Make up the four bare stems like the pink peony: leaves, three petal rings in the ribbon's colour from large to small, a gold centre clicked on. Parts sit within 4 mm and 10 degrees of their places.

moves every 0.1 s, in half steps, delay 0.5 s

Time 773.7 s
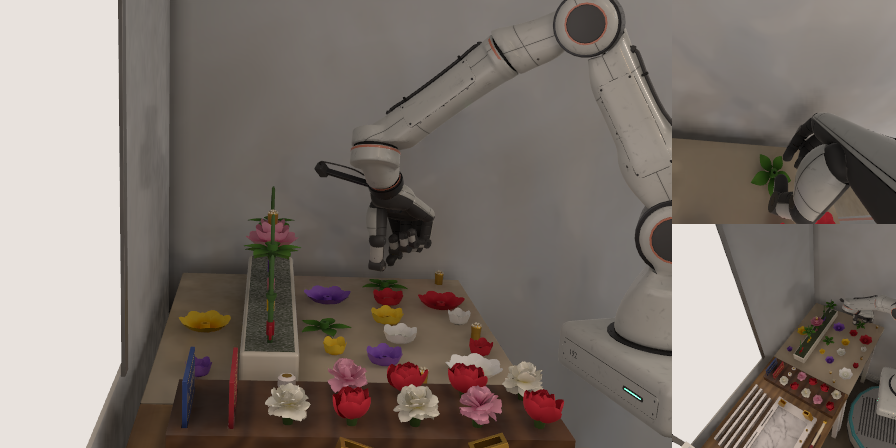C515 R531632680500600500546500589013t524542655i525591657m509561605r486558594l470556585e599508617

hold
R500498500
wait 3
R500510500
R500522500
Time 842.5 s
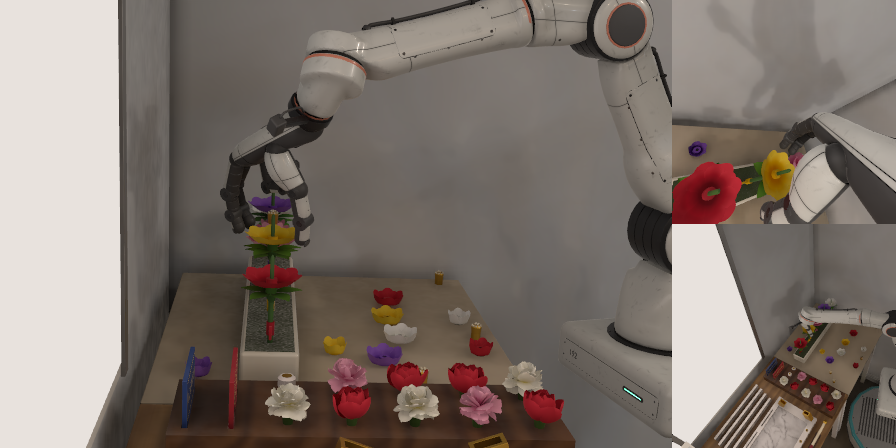C515 R479590591513598516421500562098t521507676i534625678m509626678r486556593l469556584e599507591

R575476510496512502500t500514500i500487500m500488500
R591490512494516504500t500501500i500499500m500499500
R592508508494516504500t500504500i499499500m500499500r500501498l501500499
R590530498494518504500t500501500i500497500m500498500r500501501l501500501
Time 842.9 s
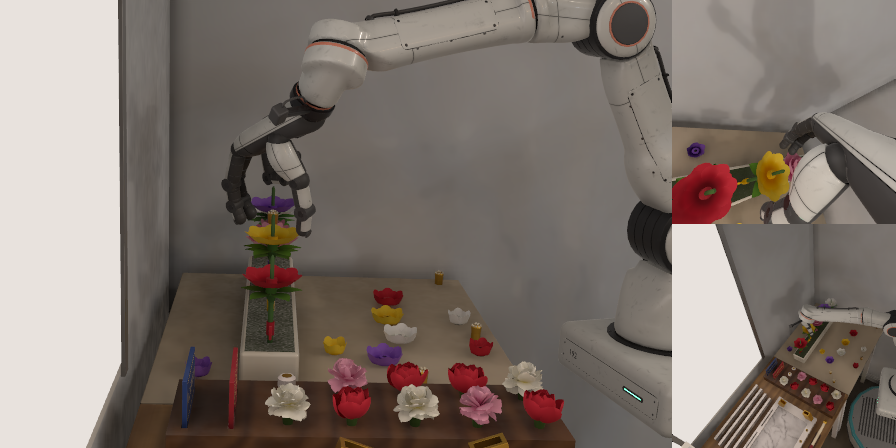C515 R480585591512598516421500562098t521507676i534626678m509626678r486556593l469556584e600507591

R584550488494520504500t500504500i500495500m500495500
R575564480494520504500t500503500i500496500m500495500r500500501l500500501
R571572473494520504500t500501500i500499500m500499500
R563580471494520504500t500503500i500498500m500499500r500500497l500500497
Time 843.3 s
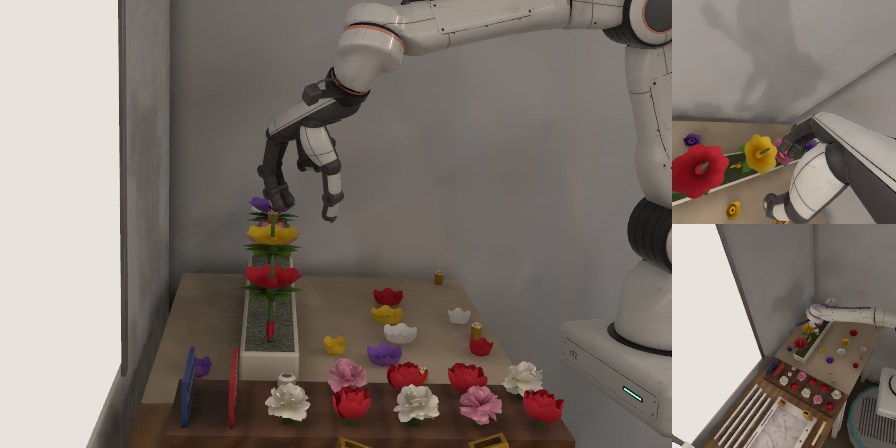C515 R494581592510599512427500568077t522518676i534615678m509617678r486556593l469556584e614501594

R553586475494518504500t500501500i500499500r499500500l500500499
R539592482494516504500t500503500i500498500m500498500r500500498l500500498
R527596487496516504500t500499500i500501500r500500502l500500502
R516586493496510504500t500499500i500501500
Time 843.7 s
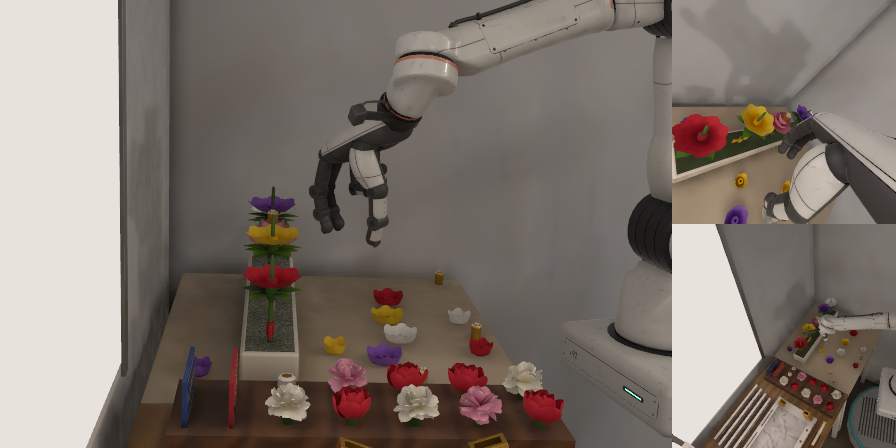C515 R511590590506600506437499577072t521520676i534613678m509614678r486557594l470556585e627498597

R508572498498504502500
R504550500l501500500
R502532500
R502512502
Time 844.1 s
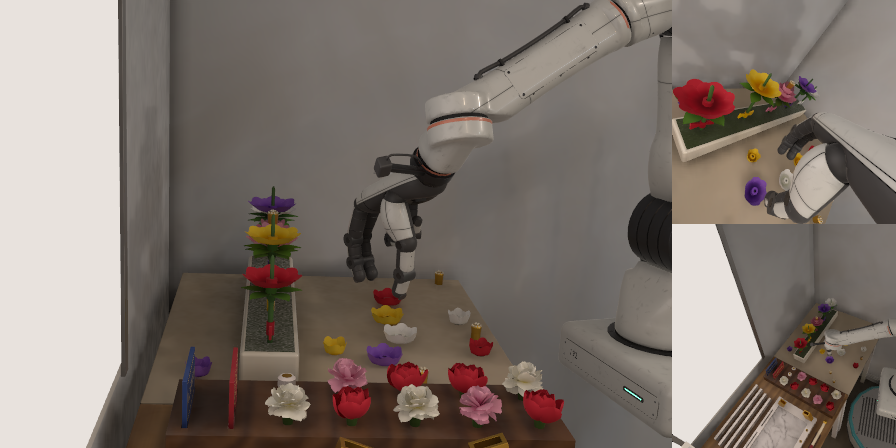C515 R523609584502600502448500586068t522522676i534611678m509613678r486557592l469556583e627498596

R502502502
hold
hold
R500510500
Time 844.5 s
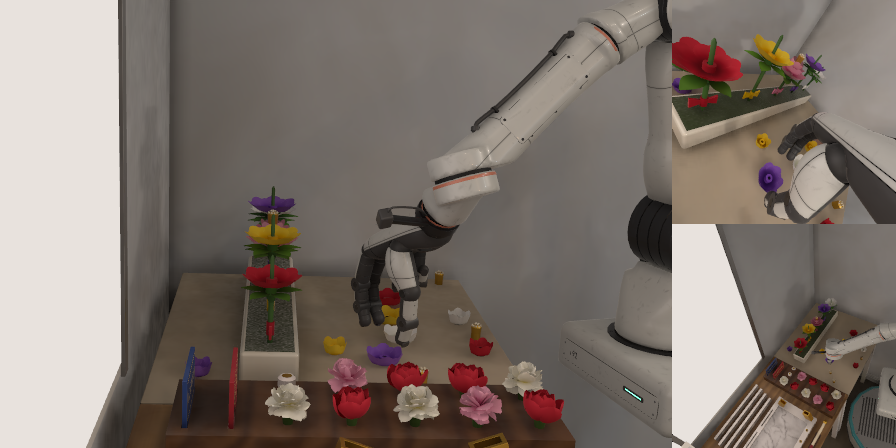C515 R525626583500600501452499588069t521521676i534612678m509612678r486557594l470556585e619500592

R500520500
R502524502
R502520502
R500514502
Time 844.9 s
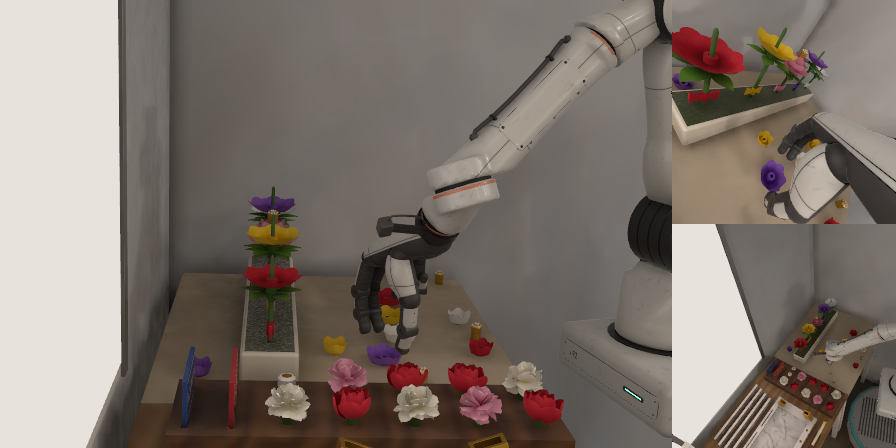C515 R525627583500600501452500588069t521521676i534612678m509612678r486557594l470556585e619500592

R500510500
hold
hold
R502498502
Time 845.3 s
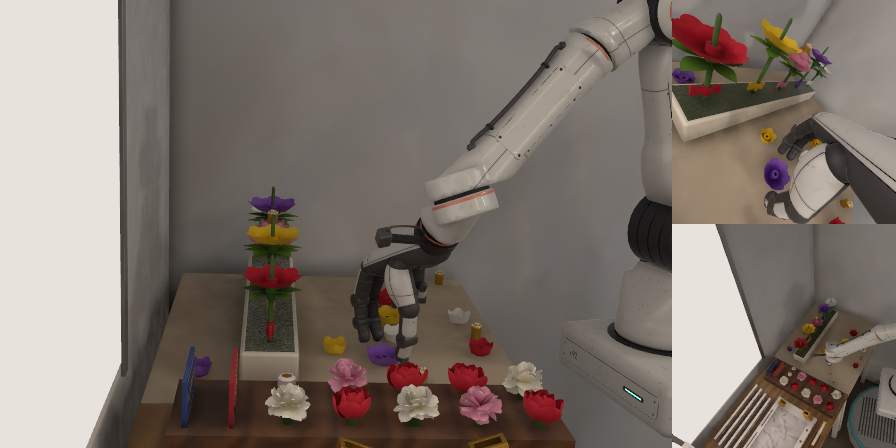C515 R525632583500600500453500588069t521521676i534612678m509612678r486557594l470556585e616501591

Rt500505500i500494500m500495500
Rt500511500i500489500m500489500
Rt500511500i500488500m500488500
Rt500510500i500494500m500490500
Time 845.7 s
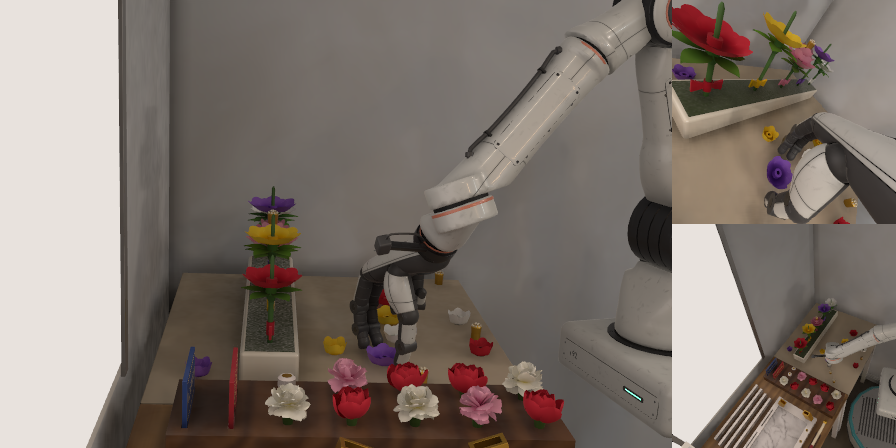C515 R525633583500600501452500588069t521521676i534612678m509612678r486557594l470556585e615501590

Rt500499500i500499500m500501500
Rt500501499m500501499r500500497l500500498
R500492502t500502499m500500499r500500496l500500496
R500480502t500505499i499497499m500496499r500500496
R498460506r500501496l501501497
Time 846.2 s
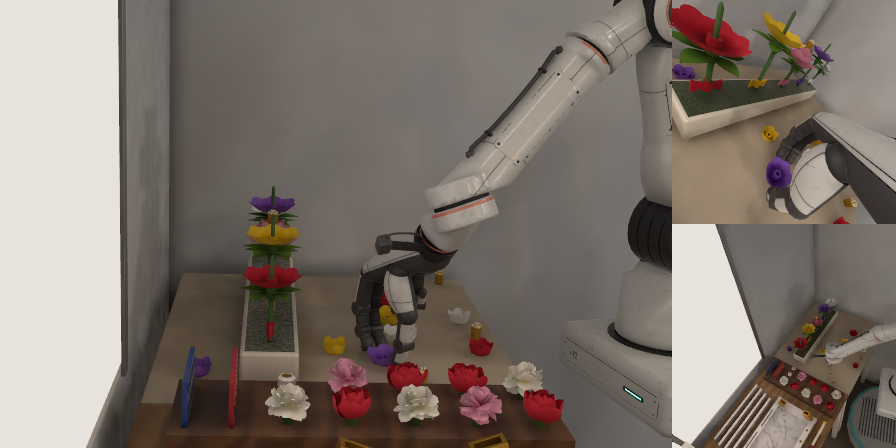C515 R525633583500600501452500588051t521529677i534602678m509601678r486557594l470556585e616501590

R493440512m500497500r500501497l501501497
R481426527m500498500r500501497
R466420546i500498500
R461422558t500504500
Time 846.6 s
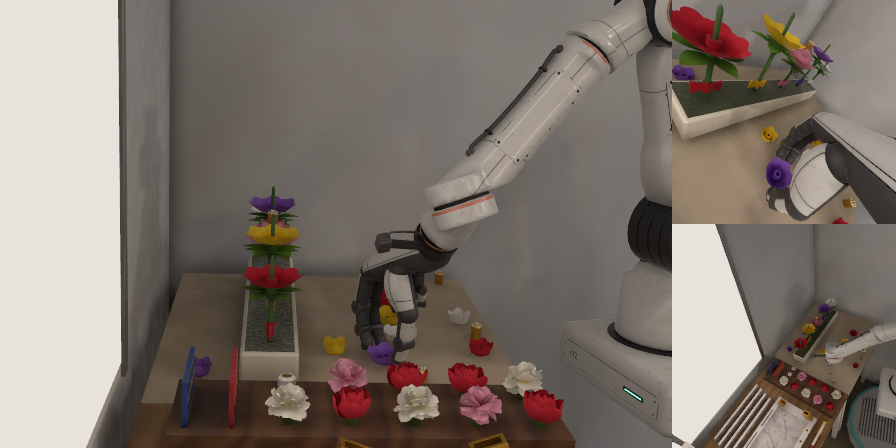C515 R525631583500600501452500588051t521529676i534602678m509602678r486557590l470556581e617501591

R459422562
R461420560
R465416556
R465414556
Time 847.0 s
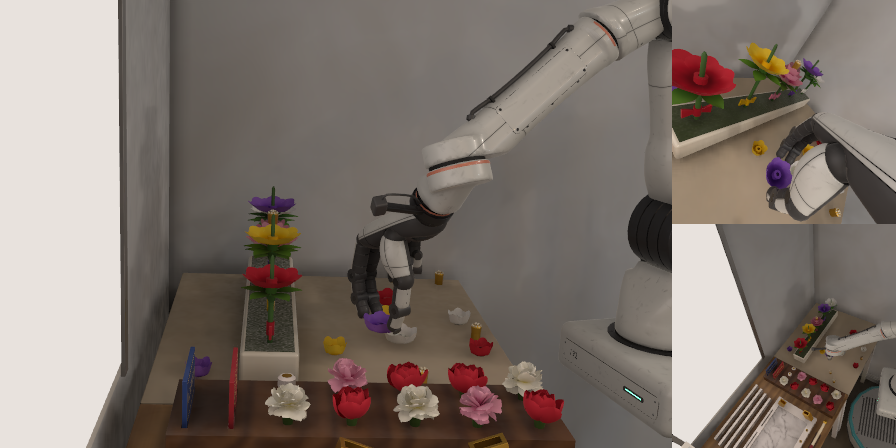C515 R522619587500600500452500588051t521529676i533601678m509601678r486558587l470557578e622499594

R463416558
R457424562
R449434567
R441448571
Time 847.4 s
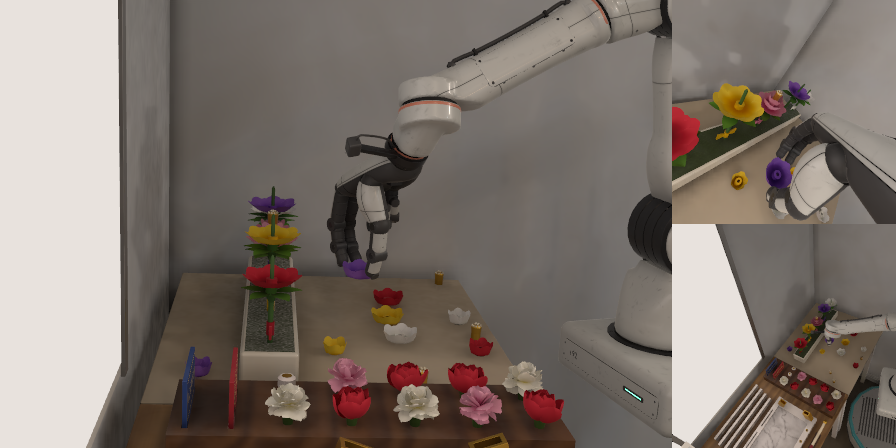C515 R513601600501600500452501588051t521529677i534601678m509601678r486558587l470557578e626498598

R435460573
R434470577
R432480577
R433488571
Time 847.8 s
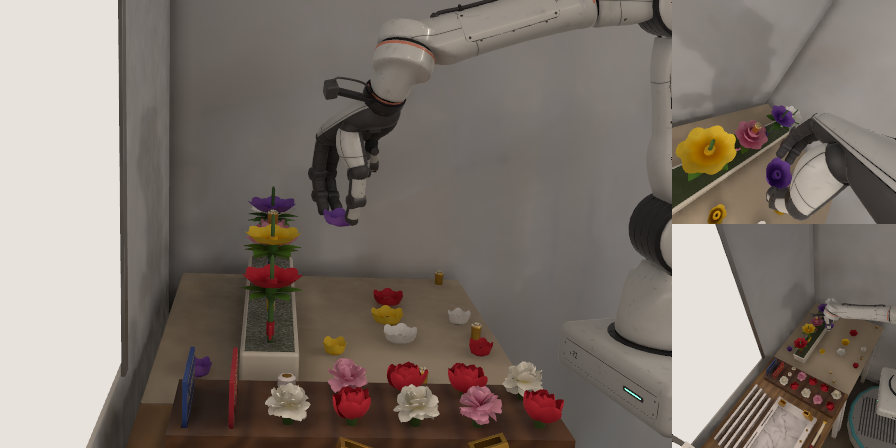C515 R502582615501600500452501588051t521529677i534601678m509601678r486558587l470557578e623499600

R441494563
R456500548
R471504531
R487502515
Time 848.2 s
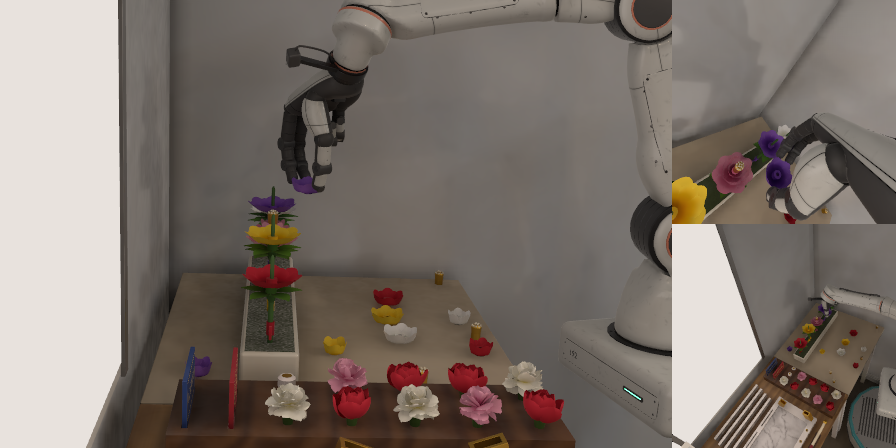C515 R489576629502600500452501588051t521529677i534601678m509601678r486558587l470557578e614501601

R496500504
hold
hold
hold
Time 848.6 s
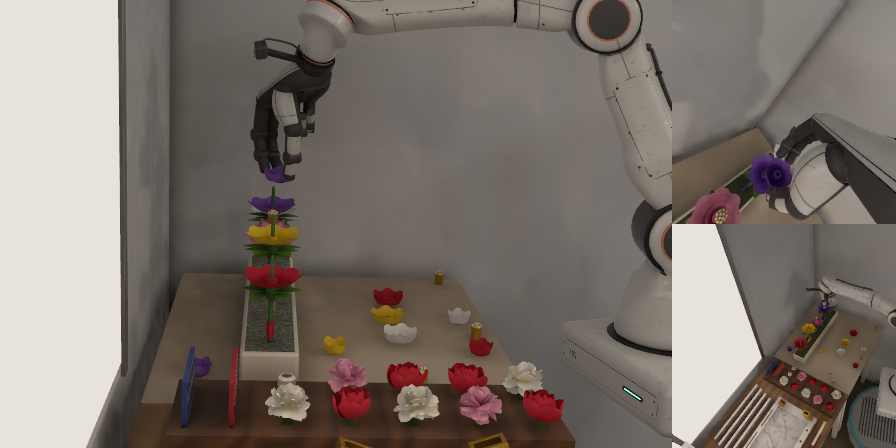C515 R477575642502600500452501588051t521529677i534601678m509601678r486558587l470557578e601506605

R502502502
R500506502
R500510502
R502512500
